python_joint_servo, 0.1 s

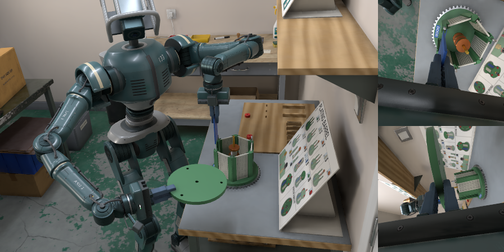R joints 66 55 -85 65 2 65 -21, 565 -239 185, 27 96 -2, -1 -2 -100, 12. L joints 101 30 -88 107 -79 94 27, 410 80 243, 1 0 -100, 77 64 0, 3. Torso joints 446. Base. Camera 1310 -680 905, -71 50 -50, 62 78 -8
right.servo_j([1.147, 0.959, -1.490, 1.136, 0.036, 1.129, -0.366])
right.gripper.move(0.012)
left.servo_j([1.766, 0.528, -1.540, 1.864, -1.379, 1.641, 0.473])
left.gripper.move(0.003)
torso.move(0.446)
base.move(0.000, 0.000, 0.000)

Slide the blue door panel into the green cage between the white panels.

right.servo_j([1.143, 0.959, -1.486, 1.136, 0.044, 1.133, -0.372])
right.gripper.move(0.000)
left.servo_j([1.733, 0.532, -1.561, 1.876, -1.416, 1.612, 0.475])
left.gripper.move(0.000)
